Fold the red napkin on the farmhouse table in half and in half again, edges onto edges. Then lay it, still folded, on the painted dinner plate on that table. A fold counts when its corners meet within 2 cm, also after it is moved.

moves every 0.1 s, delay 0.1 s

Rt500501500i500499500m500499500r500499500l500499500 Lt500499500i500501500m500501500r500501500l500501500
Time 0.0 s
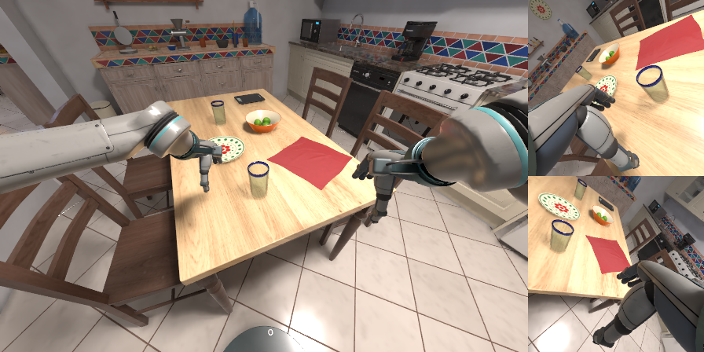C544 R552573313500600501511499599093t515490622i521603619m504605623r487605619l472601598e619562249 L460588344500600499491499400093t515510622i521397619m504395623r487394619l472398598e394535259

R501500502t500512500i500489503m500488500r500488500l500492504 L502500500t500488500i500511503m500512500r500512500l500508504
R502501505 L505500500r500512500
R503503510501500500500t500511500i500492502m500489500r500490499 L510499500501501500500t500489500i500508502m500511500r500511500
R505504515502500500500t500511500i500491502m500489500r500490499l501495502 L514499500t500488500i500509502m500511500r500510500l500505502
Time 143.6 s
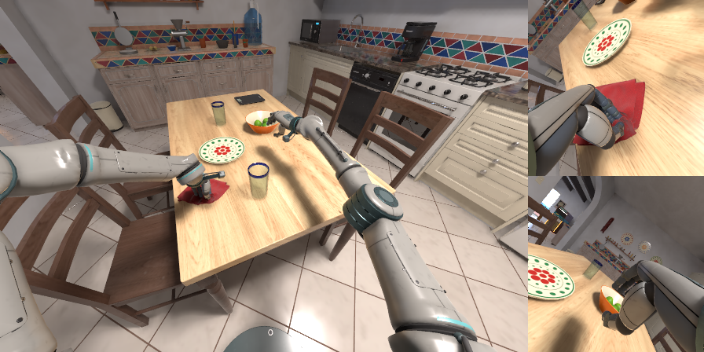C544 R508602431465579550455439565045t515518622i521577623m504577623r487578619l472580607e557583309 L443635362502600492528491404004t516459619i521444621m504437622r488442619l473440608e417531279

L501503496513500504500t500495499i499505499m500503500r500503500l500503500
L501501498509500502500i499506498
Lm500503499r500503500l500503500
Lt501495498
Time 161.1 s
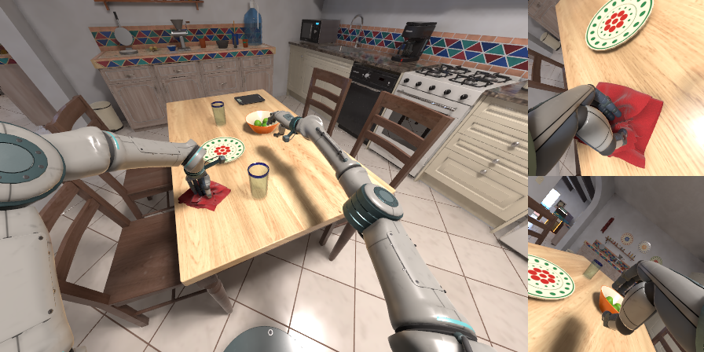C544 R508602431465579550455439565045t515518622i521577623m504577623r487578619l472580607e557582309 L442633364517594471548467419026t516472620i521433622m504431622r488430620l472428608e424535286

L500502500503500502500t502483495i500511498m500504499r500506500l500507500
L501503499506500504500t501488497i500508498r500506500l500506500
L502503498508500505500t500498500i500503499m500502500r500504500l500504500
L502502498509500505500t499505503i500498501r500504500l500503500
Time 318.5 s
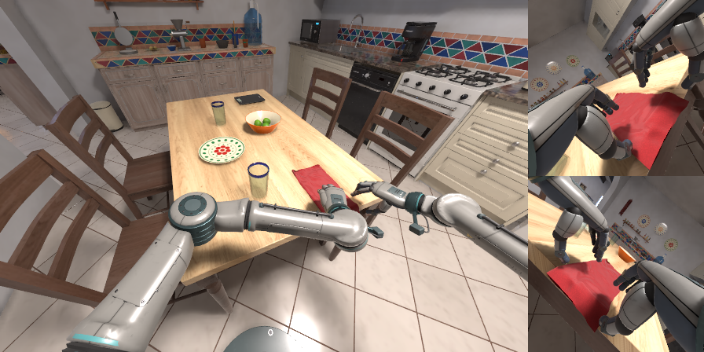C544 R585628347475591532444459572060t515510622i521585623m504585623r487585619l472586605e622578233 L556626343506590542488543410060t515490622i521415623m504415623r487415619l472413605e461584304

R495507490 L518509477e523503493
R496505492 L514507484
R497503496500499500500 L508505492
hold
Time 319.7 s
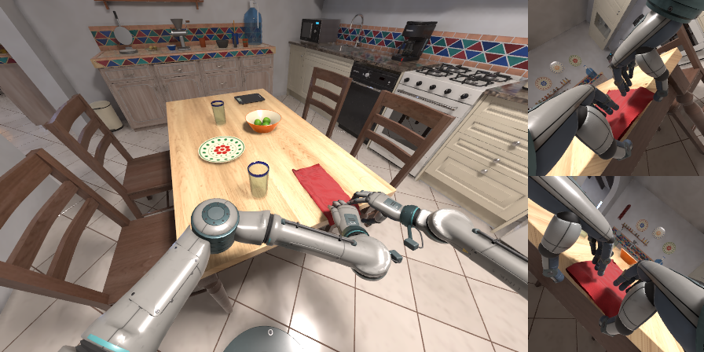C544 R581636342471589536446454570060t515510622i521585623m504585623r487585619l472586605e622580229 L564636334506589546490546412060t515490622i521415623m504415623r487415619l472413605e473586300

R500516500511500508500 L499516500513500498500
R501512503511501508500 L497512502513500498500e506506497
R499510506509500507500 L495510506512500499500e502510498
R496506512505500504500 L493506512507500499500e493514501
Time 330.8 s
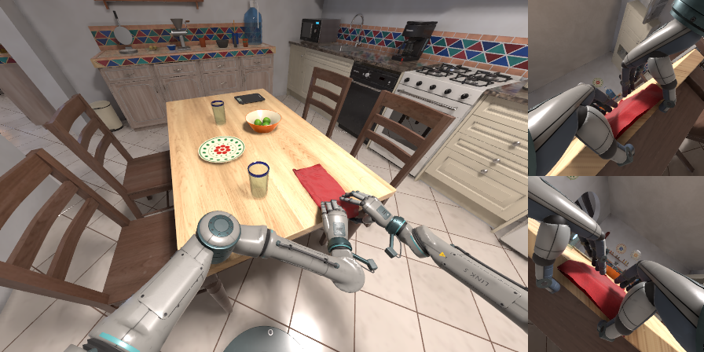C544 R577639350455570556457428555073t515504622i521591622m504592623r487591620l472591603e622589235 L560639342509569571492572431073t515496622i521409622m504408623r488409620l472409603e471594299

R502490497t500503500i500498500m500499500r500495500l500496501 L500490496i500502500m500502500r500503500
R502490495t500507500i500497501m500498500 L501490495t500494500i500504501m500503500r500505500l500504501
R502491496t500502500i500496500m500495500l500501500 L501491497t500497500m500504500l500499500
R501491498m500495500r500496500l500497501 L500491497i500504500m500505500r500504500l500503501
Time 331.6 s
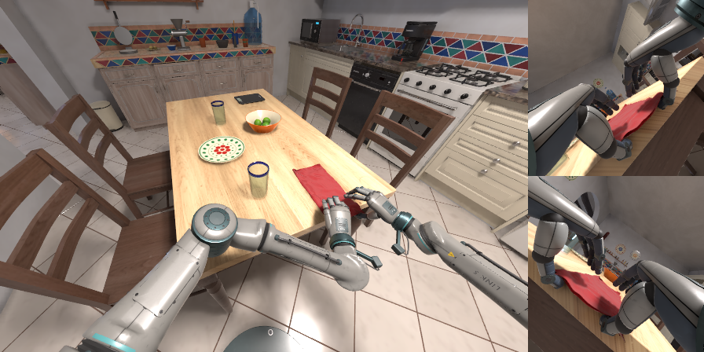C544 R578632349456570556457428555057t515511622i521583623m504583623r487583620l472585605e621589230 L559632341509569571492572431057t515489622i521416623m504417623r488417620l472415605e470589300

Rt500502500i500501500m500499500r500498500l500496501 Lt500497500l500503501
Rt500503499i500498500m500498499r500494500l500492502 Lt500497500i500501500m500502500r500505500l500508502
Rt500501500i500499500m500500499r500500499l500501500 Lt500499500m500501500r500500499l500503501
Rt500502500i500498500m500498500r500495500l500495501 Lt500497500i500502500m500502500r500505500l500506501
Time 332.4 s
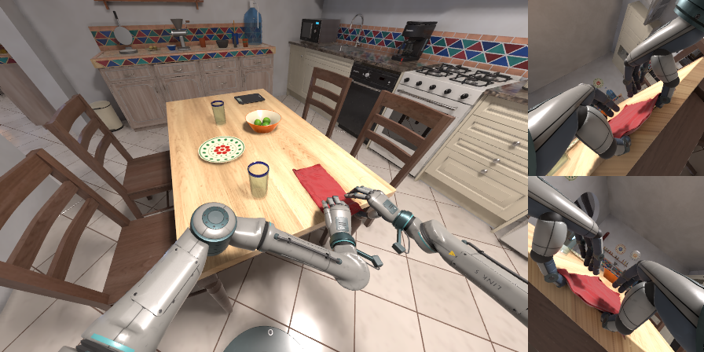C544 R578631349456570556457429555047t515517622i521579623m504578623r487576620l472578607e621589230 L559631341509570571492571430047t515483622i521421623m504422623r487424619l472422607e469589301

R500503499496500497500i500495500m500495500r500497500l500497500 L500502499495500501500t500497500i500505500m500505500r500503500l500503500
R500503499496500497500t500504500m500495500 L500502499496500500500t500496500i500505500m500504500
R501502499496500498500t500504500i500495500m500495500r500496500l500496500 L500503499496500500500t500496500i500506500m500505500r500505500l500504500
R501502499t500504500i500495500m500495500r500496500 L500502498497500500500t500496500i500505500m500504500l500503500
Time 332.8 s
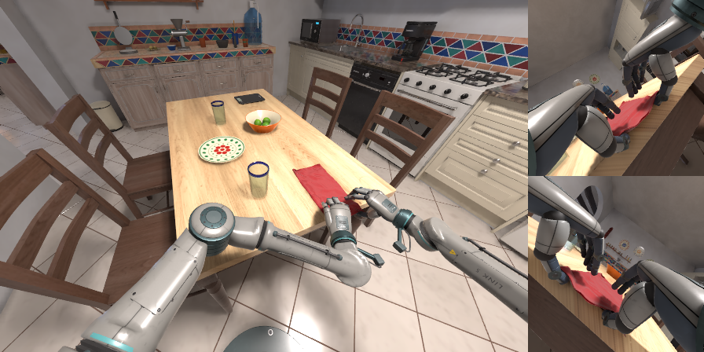C544 R578632348459575552454434559039t515520622i521574623m504573623r487573620l472574607e622587231 L559632340508575566491566425037t515479622i521427623m504428623r487427619l472426607e469590301

R501502498499500499500t500504500m500495500r500495500l500495500 L500502498498500500500t500496500i500505500m500505500r500505500l500505500
R501502498t500504500i500495500m500495500r500496500 L499502498t500496500i500504500e499504500
R502502498t500504500i500495500m500495500r500495500l500495500 L499502498t499495500i500505500m500505500r500505500l500505500
R502502498t500504500i500495500m500495500 L500502498t499495500i500504500r500504500l500504500
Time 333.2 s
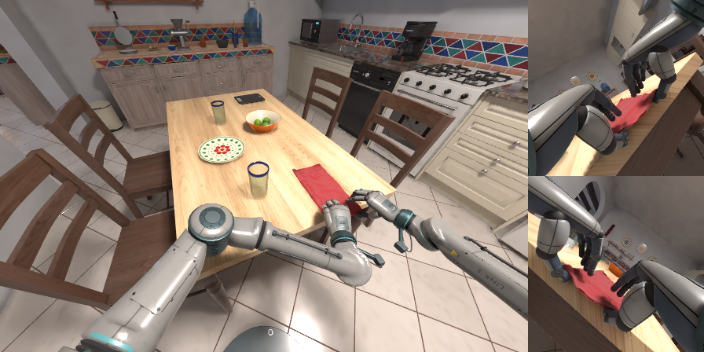C544 R579633347460577550453436560028t515524622i521568623m504567623r487567620l472569607e621587230 L559633339508577564491564424027t516475622i521433623m504433623r487432619l472431607e468591301

R502502498t499504500i500495500m500495500r500495500l500495500 L500502497t500495500i500505499m500505500r500505500l501505500
R501502498t499505500i500495500m500496500r500496500 L500502497t500495500i500504499m500504500r500504500l501504500
R501502498t500507500i500495499m500495500r500495500l500496500 L500502498t500495500i500505499m500505500r500505500l500504500
R501502498t500505500i500495499m500496500r500496500l501497500 L500502498t500495500i500502500m500504500r500504500
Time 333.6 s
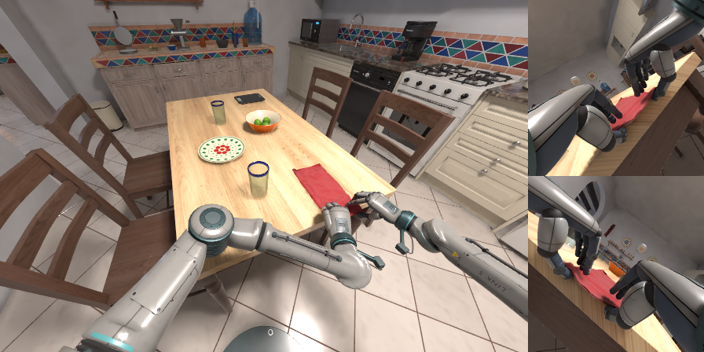C544 R580634347460577550453436560017t515530622i521562623m504562623r487562620l472564607e621587229 L559634338508577564491564424015t515468622i521439622m504439623r487438619l473436607e469591301

R502502498t500505500m500495500r500495500l501497500 L500502497t500495500m500505500r500505500l500503500
R502502499t500505500i500499500m500495500r500494500 L500502497t500495500m500505500r500505500
R501502499m500495500r500494500l500497500 L499502498t500495500i500504499m500505500r500505500l500502500
R500501499t500505500i500498500m500495500r500494500 Lt500495500m500506500r500505500l500503500
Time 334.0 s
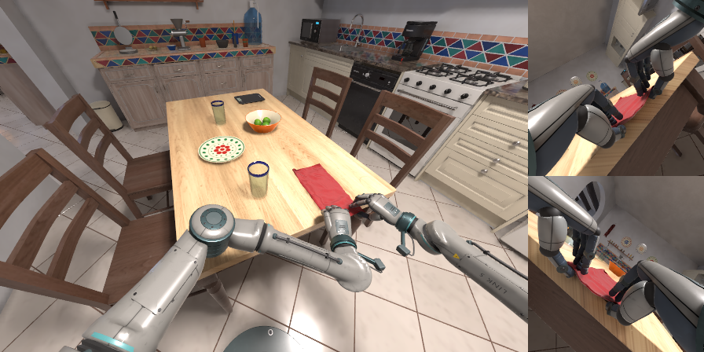C544 R580635346460577550453436560007t515535622i521558622m504556623r487556620l473561607e621587229 L559635337508577564491564424007t515463622i521440622m504444623r487443620l472439607e469591301

Rt500505500i500496499m500495500r500494500l500498500 Lt500495500i500504499m500506500r500505500l500502500
R500498501t500505500i500496499m500495500r500495500l500497500 L499498502t500495500m500506500r500505500l500502500
R498496504499500499500t500505500i500496499m500495500 L498496504498500501500t500494499r500504500l500502500
R496493508497500497500t500505499i500497499l500497500 L497493508496500501500t500493499i500502500r500503500l500502500
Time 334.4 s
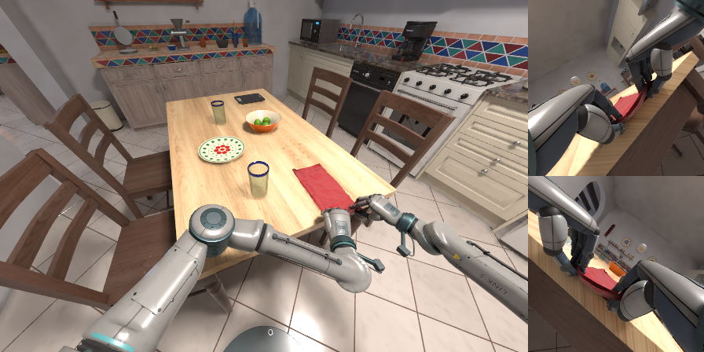C544 R580635346460577550453436560000t515540622i521556621m504551623r487549620l473558607e621587229 L559635337508577564491564424000t515459623i521444621m504449624r487450620l472442607e468591301

R494490512495500496500t500506499i500496499l500496499 L496489512495500501500t499497499l500503500
R494487514495500496500l500495499 L494486516494500500500i500503499l500503499
R494487514495500496500t499502499i500497499l500496499 L493486518494500500500i500504499l500505499
R494490511496500497500i500495499l500497499 L493489515495500501500l500504499
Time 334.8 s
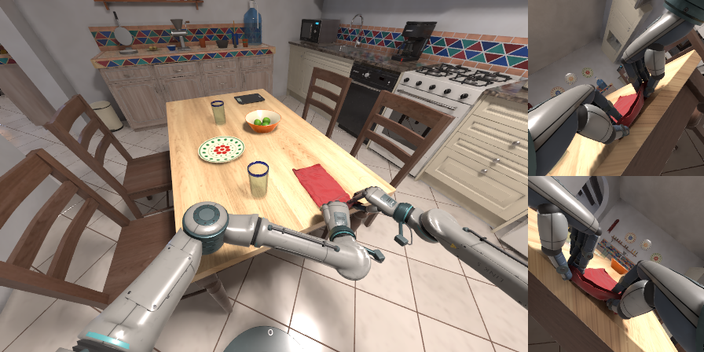C544 R578630351465582545449443565000t515541623i521555621m504550624r487548620l472552607e622583235 L557630342507582557490557418000t516462624i521446621m504452623r487452620l472446607e463589303

R496493508497500498500 L496492508496500501500l500499500
R499495504i500495499 L499495503i500504499l500502500e498503500
Rt500506498i499498500 Lt499491497i500502500m500502499e499503500
Rt501511496i499496499m500496498 Lt500487495i499504499m500504498
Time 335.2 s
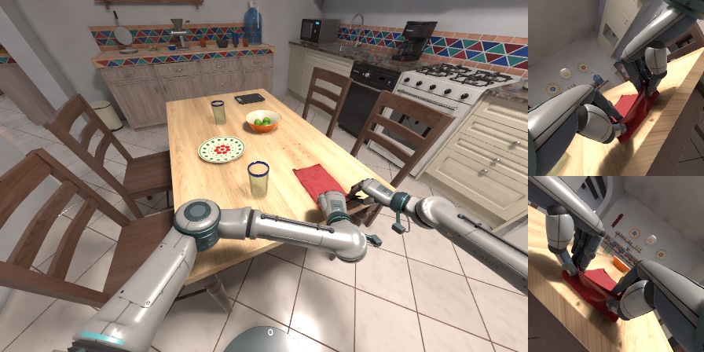C544 R577628354467585542448447567000t515539623i522553620m504549624r487548620l472550606e622582237 L555628345506585552490553416000t516462624i522447620m504452624r487452620l472448607e462589303

Rt501516494i499494498m501495497 Lt501482493i499506498
Rt501516493 Lm501505498
Rm501495497 L500500500t501483493
hold
R500500501 L500500501
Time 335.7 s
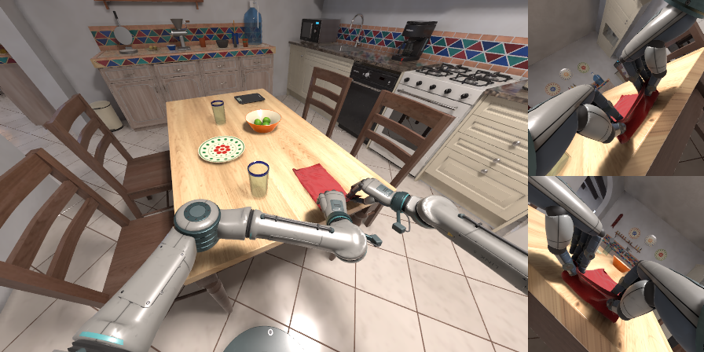C544 R577627354467585542448447567000t515540623i521553621m504549624r487548620l472550606e622582237 L555627345506585553490553416000t516460624i521447621m504452624r487452620l472450606e462589303

R499496505498500498500i499493498 L499496505498500500500
R498491510495500496500 L498491510494500501500
R495485517492499494500 L496485519490500501500
R493479524490499492500 L494480525487500501500
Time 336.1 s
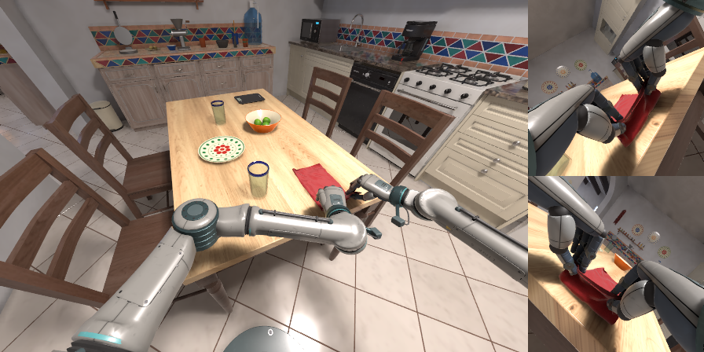C544 R576624358471589536445454570000t515540623i521553621m504549624r487548620l472550606e622580243 L555624349505589545489546412000t516460624i521447621m504452624r487452620l472450606e461588303

R493477528488500491500 L493478529485500502500e499494501
R493478529487501490500 L492478531485500502500e504494500
R492483531487501489500 L492483531487500501500e504495499
R490489531487500489500 L491490531490501501500e505495499
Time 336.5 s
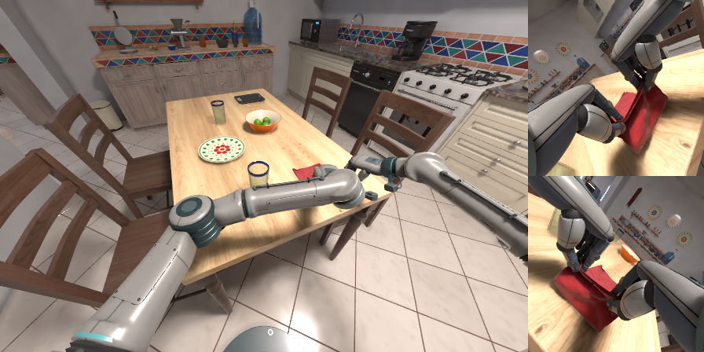C544 R573615370485597518440477577000t515540623i521553621m504549624r487548620l472550606e618576262 L551615362503597525489525404000t516460623i521447621m504452624r487452620l472450606e462585303

R489496531488500490500 L489497532492500501500e506499498
R489501531489500491500 L488502532494500501500
R489507529492500493500 L489508528
R490510527496501496500e476500532 L489511526502500500500m501504497
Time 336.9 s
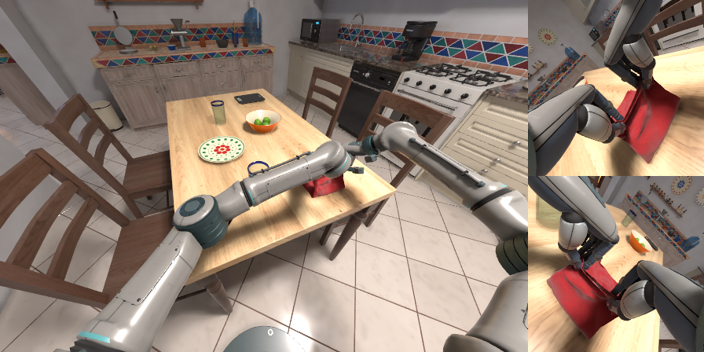C544 R569616383498600501438498578000t515540623i521553621m504549624r487548620l472550606e607571281 L547616374502599516488516402000t516460623i521447621m504452624r487452620l472450606e465585302

R491514524e480506525 L489515524505500499500
R491516523500500499500 L489517524506499499500
R491516523 L489518523506499500500
R491515522 L489517522506500500500
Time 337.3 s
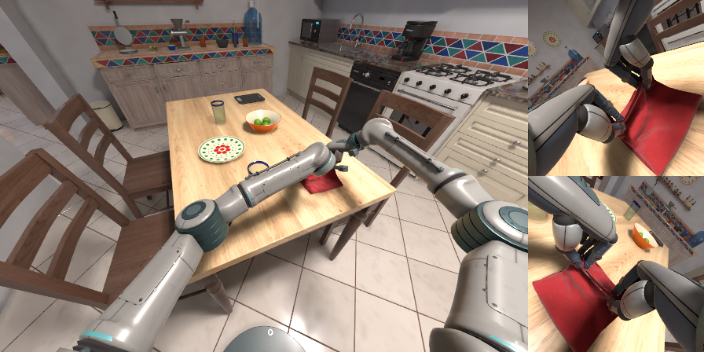C544 R565622393500600499438501579000t515540623i521553621m504549624r487548620l472550606e597574292 L542622385503597522488523403000t516460623i521446621m504451623r487452620l472450606e464589302

R494512517 L491513517505500500500
R496508511 L494510511
R498504506 L497506506502500500500i499508497
R500501502
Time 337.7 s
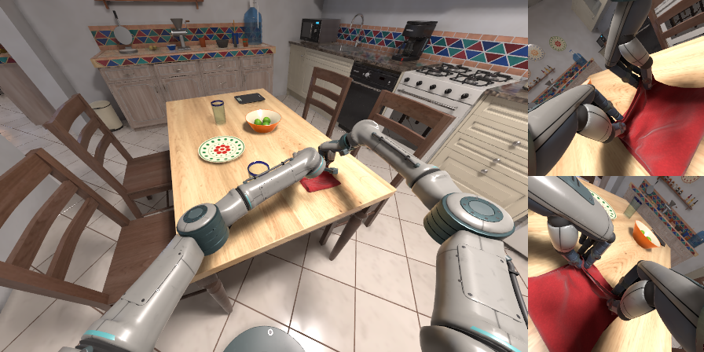C544 R562626398500600499438501579000t515540623i521553621m504549624r487548620l472550606e591575296 L540626391503596527488527404000t517459623i521446621m505451623r487452620l472450606e464591302

hold
hold
hold
R500501502 L499502501
R499503504 L498504503
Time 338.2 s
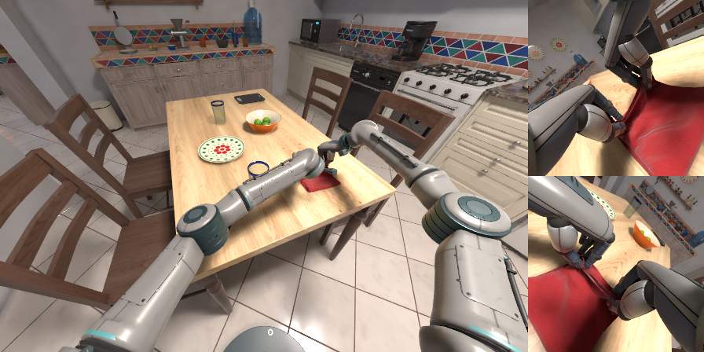C544 R562627399500600500438500579000t515540623i521553621m504549624r487548620l472550606e591576297 L540626391503596527488527405000t517459623i521446621m504451623r487452620l472450606e464592302

R498506507 L497506505
R497508509 L497508506
R497508510 L497510507
R497508510 L497509507
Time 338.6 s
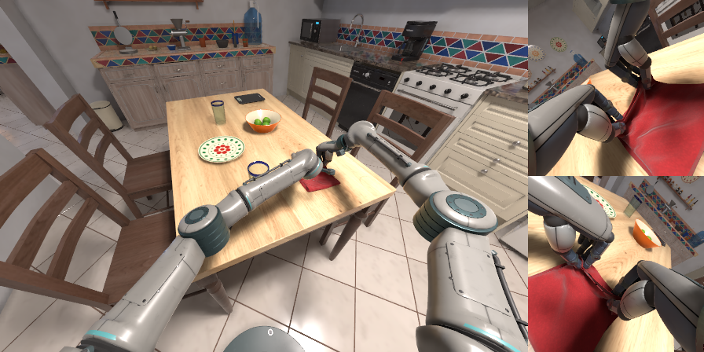C544 R561629402500600499438501579000t515540623i521553621m504549624r487548620l472550606e586577300 L539629393503596527488527405000t517459623i521446621m504451623r487452620l472450606e466592301

R497507507 L497507505
R498505505 L498505503
hold
hold
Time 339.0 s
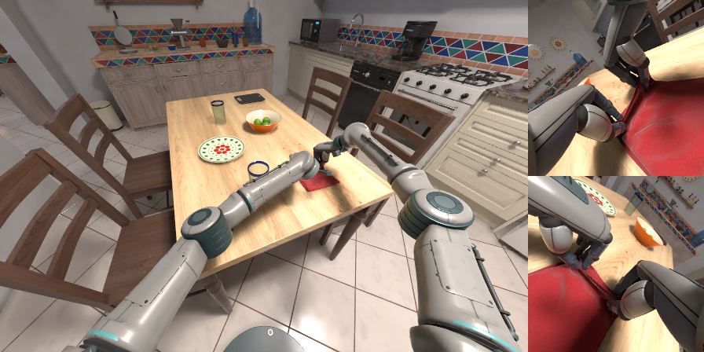C544 R560632404500600499438500579000t515540623i521553621m504549624r487548620l472550606e582579302 L538632395503596527488527405000t517459623i521445621m504451623r487452620l472450606e467593301

hold
R500499501t501513495i500494498m500496498r500501500l500501501 L499500501t500486494i499507498m500504498r500499500l500499500
R499499502t501507497i500498500m500501499r500505501l500503501 L499500503t499493496i500503499m500499499r500494501l500496501
R499499503t500494499i500508502m500513501r500511500l500512502 Lt498506499i500493502m499488500r500488501l500487502
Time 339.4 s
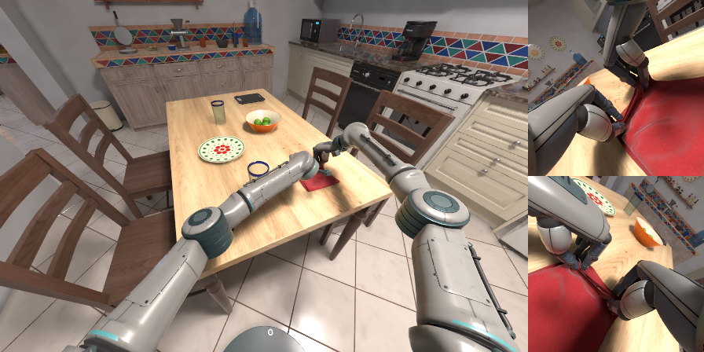C544 R560632405500600500438500579000t515540623i521553621m504550624r487549620l472551606e581579302 L538632396503596527488527405000t517459623i521445621m504451623r487451620l472449606e467593301

Rt500497499i500504501m500509500r500509499l500508501 L500499502t498503499i500497501m500492500r500491500l501493501
R499500501t499486500i500514502m500515499r500514499l500515501 L500499502t498515500i500487502m500485500r500487499l500487501
R498500502t500495500i500504501m500504499r500506500l500505500 L501499502t500506500i500496501m500495500r500494499l500495500
R498499502t500489500i500510501m500510499r501509500l500509500 L500499502t500511500i500490501m500489500r500490499l501493500
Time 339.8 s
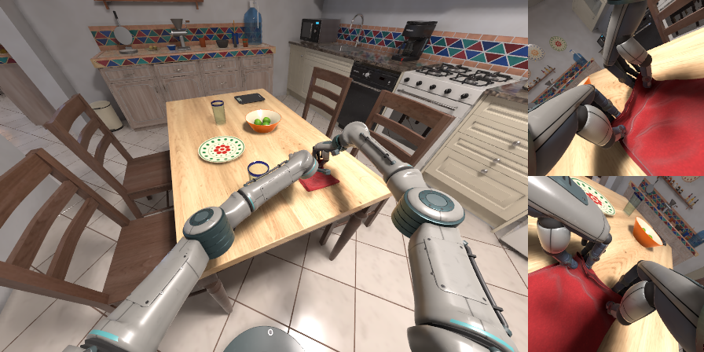C544 R559632406500600500438500579018t515531622i521564623m504564623r487563620l472566608e579579303 L538632397503596527488527405018t515469622i521435623m504437623r487437620l472435608e468592301

R498499502t500496500i500504500m500504500r500505500l501505500 L500499502t500503500i500497500m500496500r500496500l501495500
Rt500492500i500508500m500508500r500509500l501508500 L500499502t500508500i500492500m500492500r500492500l500490500
R499499501t500497500i500503500m500503500r500505500l500504500 L500499501t500503500i500498500m500497500r500497500l500495500
R500495501t500491500i500508500m500509500r500509500l500509499 L500495501t500510500i500491500m500491500r500490500l500490499
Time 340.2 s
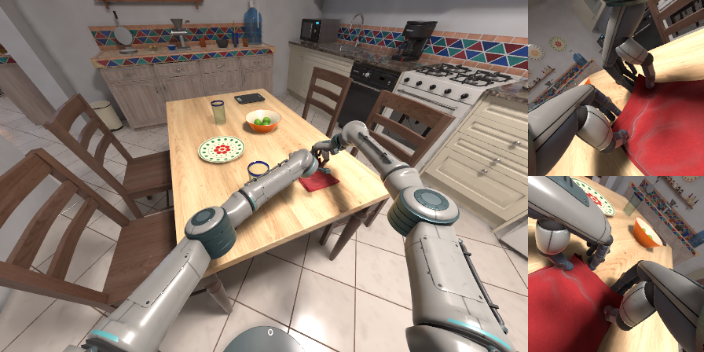C544 R559631406500600500438501579031t515525622i521571623m504571623r487572620l473573608e578579304 L538631397503596527488527405031t515475622i521429623m504429623r487429619l473427608e469592300

R499490500 L500490500l500493499
R500484498m500505500 L499484499
R501480495500501500500t500497500i500503500m500502500r500503500 L497478498501501500500e491495504
R501481486499503500500t500496500i500503500m500503500r500503500l500503499 L493474495503503499500e477499507
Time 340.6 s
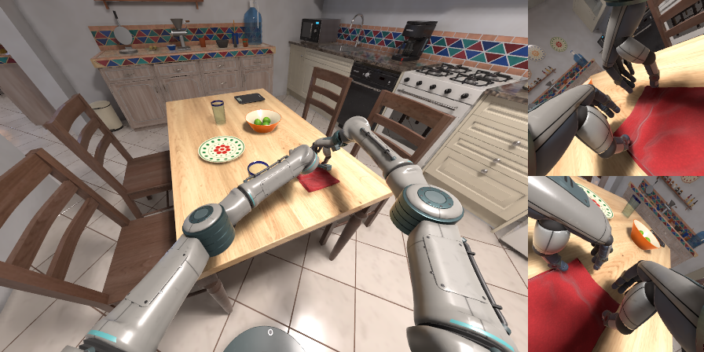C544 R559625406500600500439500579044t515518622i521577623m504578623r487578620l472580607e580576303 L537625397503596528488528405045t515482622i521422623m504423623r487422619l473420607e467590301

R500485475498504499500t500497500e538489478 L489474490504506498500e463503509
R501489465498505499500e542490472 L484473487505509499500e455505506
R501490460498506499500e540489468 L481473484506510499500
R501493457497507499500 L480473483507510498500
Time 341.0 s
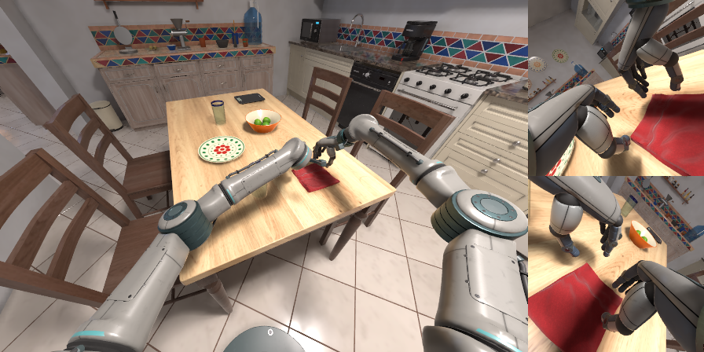C544 R560619392502600498445503584049t515515622i521579623m504580623r487580620l472582606e597570291 L531613392509593535477536409045t515483622i521422623m504422623r487422619l472420607e449591304

R500493458497507499500 L481474484507510498500
R500494467497505499500 L484479487505509499500
R500496477497503499500 L489486491503507499500
R500499489 L495493496
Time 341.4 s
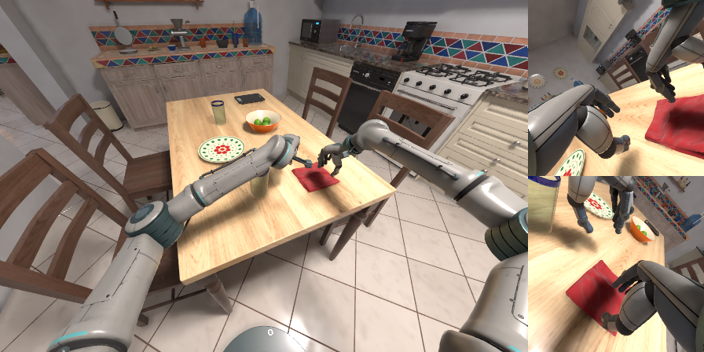C544 R560616378503600495453506588050t515515622i521579623m504580623r487580620l472582606e606567281 L525603387516590541467544416045t515483622i521422623m504422623r487422619l472420607e435592304

R501500497
hold
R500500500
Lt501500500
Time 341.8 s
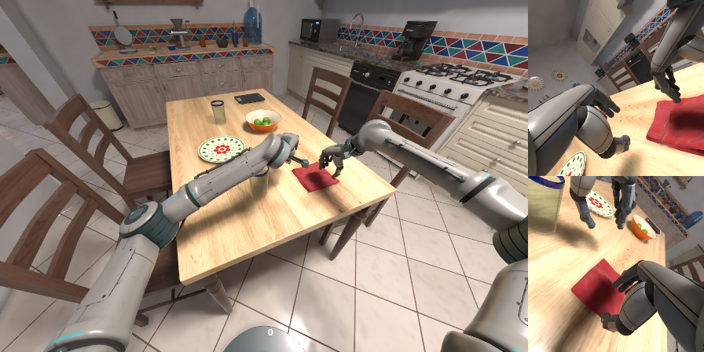C544 R560616377503600494453507588050t515515622i521579623m504580623r487580620l472582606e607567280 L524603386516590541467544417045t515483622i521422623m504422623r487422619l472420607e434592303

Lt515492501i500494499m500495500r500499500
Lt540474495i502473495m500477501r499488500l499496499
Lt551453480i504449480m500454494r498473497l495487496
Lt538438463i505448472m500442480r496449482l491471486
Lt503436456i504465475m501451473r496451476l490468480
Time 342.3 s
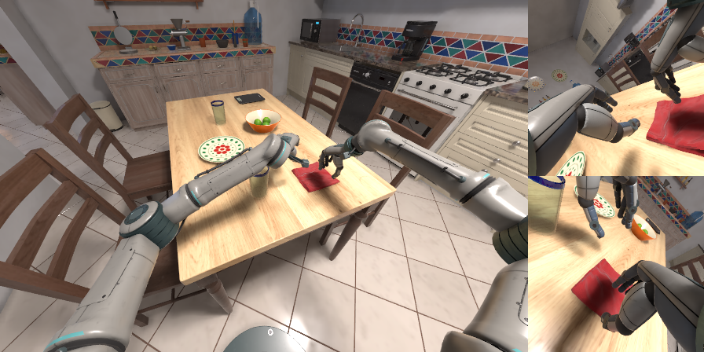C544 R560616377503600494453507588050t515515622i521579623m504580623r487580620l472582606e607567280 L524603386516590540467544416049t563451613i524384613m504389622r486403619l470412605e434592303

Lt489457468r498471482l493475480
Lt484477483i500498498m500493493l497491492
Lt492496498i497511511m500505504r500497496l499497496
Lt496513509i491538526m499535522r500515511l500506505
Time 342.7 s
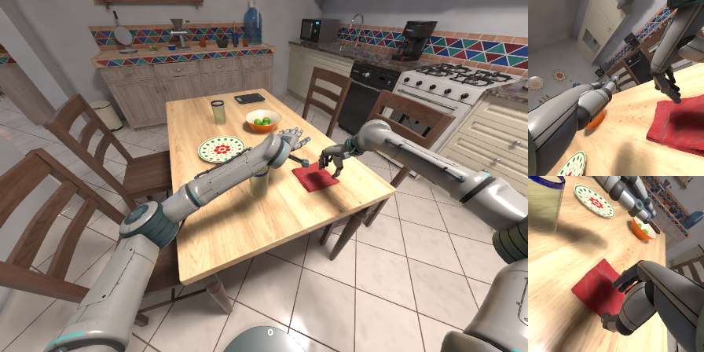C544 R560616377503600494453507588050t515515622i521579623m504580623r487580620l472582606e607567280 L524603386516590540467544416027t560398574i527361594m505352599r483364598l461383585e434592303

Lt491529514i492567526m500584514r503562519l503530516
Lt480541509i495573513m501597487r506591499l513567508
Lt470543497i499548502m502571471r508583472l517573486
Li500526496r503546467l511552473
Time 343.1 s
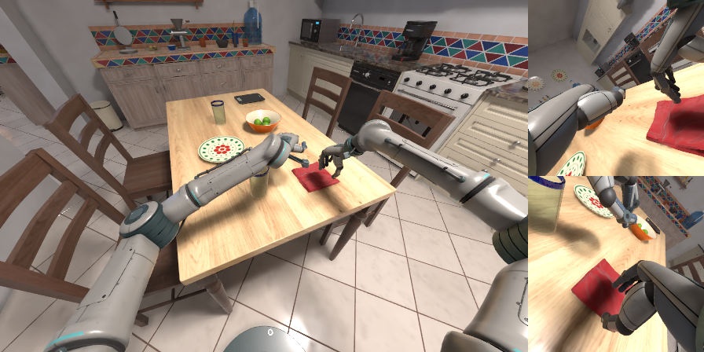C544 R560616377503600494453507588050t515515622i521579623m504580623r487580620l472582606e607567280 L524603386516590540467544416000t542429587i517434623m505445610r490438612l472431602e434592303

Lt486517496r502517477l508520479
Lt493507496m501505492r501505488l506506488
L499499501t497502498i500503499l503502494
R500502500 L493498506501499500500t499502498i500502499l502502495
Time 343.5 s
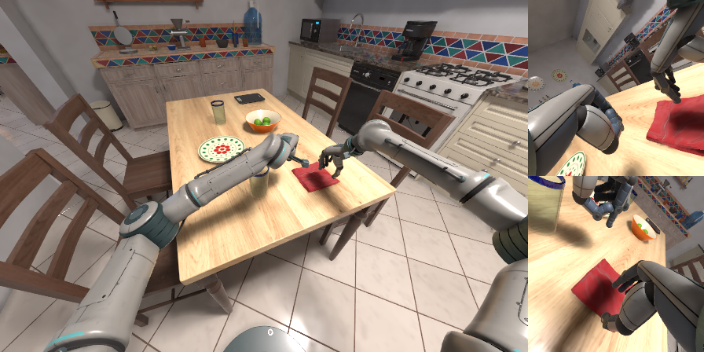C544 R560616377503600494453507588050t515515622i521579623m504580623r487580620l472582606e607567280 L524603386516590540467544416000t523454582i517449620m506462590r491468580l480467574e434591303

R500504499 L486495513501498500500t499501498
R500508499 L477492522501497500500t499500499l500500499e497498500
R500510499 L470489529501497500500i500501500e494492500
R501511499 L465488533501496499500i500502499m500500499e492485501
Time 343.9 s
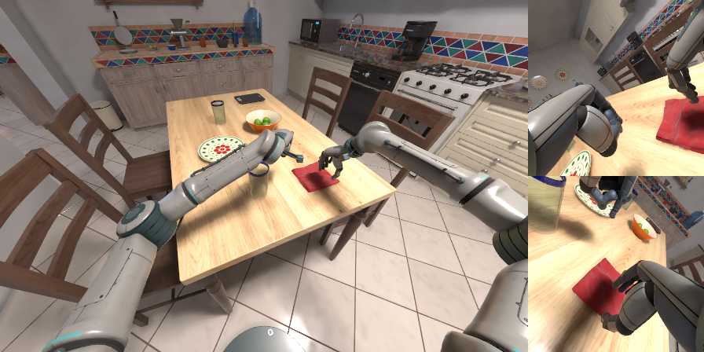C544 R560619376503600494453507588050t515515622i521579623m504580623r487580620l472582606e607568280 L517600393515589542469545416000t522455580i518450619m506464588r491468578l480468571e432590303

R501512498 L464486534501495499500i500501500e495485501
R500512498 L464489532501495500500i500499500e498488501
R500511499500499500500 L462492531502495500500e495487500
R501511499 L460500526502496499500e491494499
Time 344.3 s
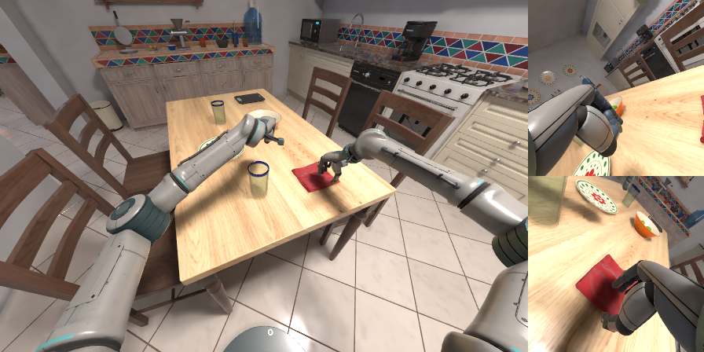C544 R560624376503600494452507588050t515515622i521579623m504580623r487580620l472582606e607570280 L501595408513589544475546415000t522455580i518451619m506463588r491468578l480468571e430584304

R501511498 L456509521502496499500i500502500
R500508498 L456517516501496500500e483502496
R500506499 L455519515501495500500e483505494
L455519514502495500500i500499500
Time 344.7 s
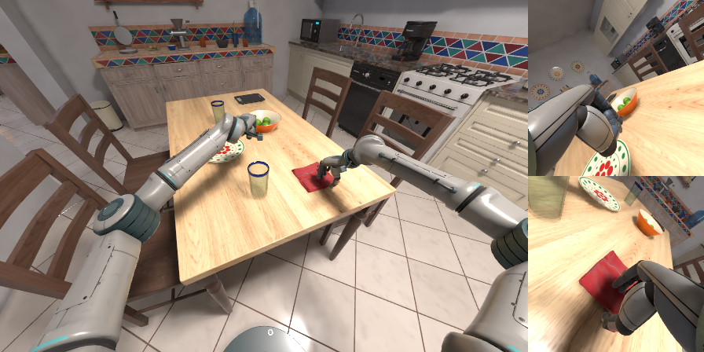C544 R560628375503600494452507587050t515515622i521579623m504580623r487580620l472582606e608570279 L482599417510588547481548414000t522455580i518452619m506463588r491468578l480468571e423584302

L454521513502496500500
L454522513501496500500e487503495
L455521513501496500500
L455521514501496500500
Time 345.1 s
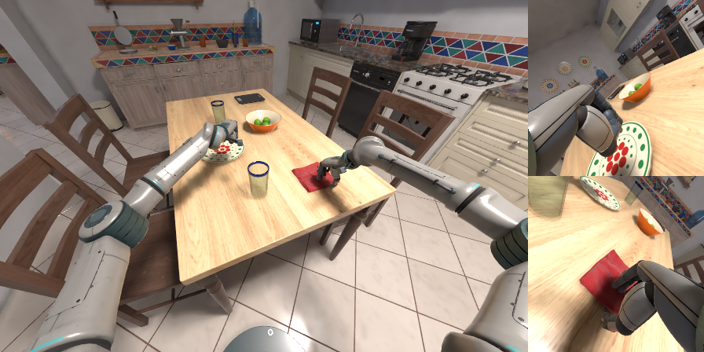C544 R560628375504600494452507587050t515515622i521579623m504580623r487580620l472582606e608571279 L462609423507587549487550414000t522455580i518451619m506463588r491468578l480468571e418587299

L457522513501496499500e497502499
L463522512501496499500e500498500
L471523511501497500500e506501502
L485524509
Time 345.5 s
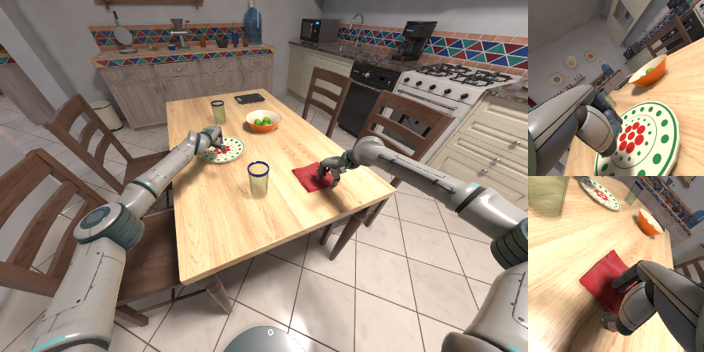C544 R560628375504600494452507587050t515515622i521579623m504580623r487580620l472582606e608571280 L444618428505586551492551414000t522455580i518451619m506463588r491468578l480468571e418588299

L493526507
L499521505
L500514504501499500500
L500507502
